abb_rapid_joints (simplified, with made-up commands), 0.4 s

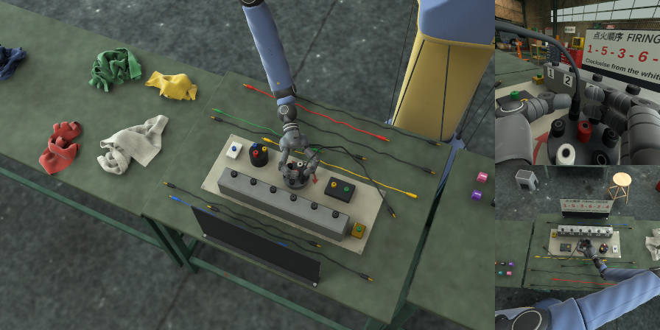R joints 47 75 -117 100 58 6 155, 639 -509 959, 91 40 -14, 41 -91 6, 18, tips 0 -21 159, 15 20 160, -15 19 160. Torso joints 931. Base. Camera 1452 -347 2623, -43 -20 -88, -25 96 -9
MoveAbsJ [46.6,75.4,-117.2,100.2,57.9,5.8,155.5], v10, fine, tool0;
g_MoveTo 18.4;
Set_thumb [0.0,-21.4,158.7];
Set_index [15.2,19.6,160.2];
Set_middle [-15.2,19.4,159.9];
Set_torso [930.6];
Set_base [0.0,0.0,0.0];

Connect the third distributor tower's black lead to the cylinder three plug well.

MoveAbsJ [45.9,76.5,-117.2,101.0,58.4,6.6,155.2], v50, fine, tool0;
g_MoveTo 16.7;
Set_thumb [0.0,-20.3,158.7];
Set_index [15.2,19.3,160.0];
Set_middle [-15.2,19.1,159.8];
